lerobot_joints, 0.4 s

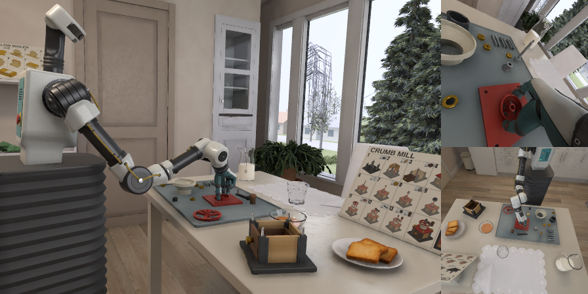R joints 35 11 85 28 -82 -28, 602 -251 781, 0 0 -100, 87 49 0, 59, tips 16 12 125, 23 87 129, 6 85 126, -10 40 58, -21 40 53. Torso joints 275. Base. Camera -194 -1233 1143, 62 78 -12, 78 -62 3
{"j1.pos": 35.1, "j2.pos": 10.9, "j3.pos": 85.1, "j4.pos": 28.4, "j5.pos": -82.1, "j6.pos": -27.8, "grip.pos": 62, "thumb_x.pos": 16.0, "thumb_y.pos": 12.0, "thumb_z.pos": 124.7, "index_x.pos": 22.8, "index_y.pos": 87.5, "index_z.pos": 128.7, "middle_x.pos": 5.7, "middle_y.pos": 84.9, "middle_z.pos": 125.5, "ring_x.pos": -9.6, "ring_y.pos": 40.5, "ring_z.pos": 58.0, "little_x.pos": -21.2, "little_y.pos": 39.6, "little_z.pos": 53.2, "t1.pos": 274.9, "forward.pos": 0.0, "left.pos": 0.0, "turn_left.pos": 0.0}

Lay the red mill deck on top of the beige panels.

{"j1.pos": 36.5, "j2.pos": 11.2, "j3.pos": 87.9, "j4.pos": 28.4, "j5.pos": -86.0, "j6.pos": -26.1, "grip.pos": 46, "thumb_x.pos": 17.1, "thumb_y.pos": 47.0, "thumb_z.pos": 116.6, "index_x.pos": 22.5, "index_y.pos": 84.3, "index_z.pos": 128.9, "middle_x.pos": 5.2, "middle_y.pos": 61.3, "middle_z.pos": 120.2, "ring_x.pos": -9.7, "ring_y.pos": 40.9, "ring_z.pos": 57.2, "little_x.pos": -21.3, "little_y.pos": 40.6, "little_z.pos": 51.2, "t1.pos": 275.0, "forward.pos": 0.0, "left.pos": 0.1, "turn_left.pos": 0.0}
